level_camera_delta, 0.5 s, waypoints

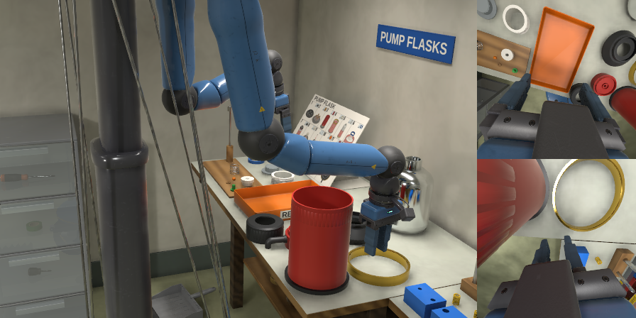R 345 624 1156, -2 100 3, 83 -1 56, 30. L 134 472 1637, 16 98 8, 46 0 -89, 94. Base. Camera 735, 1 33 94, 100 -2 0

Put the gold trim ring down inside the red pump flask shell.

R506540524497439498500 L500500500 B500500500
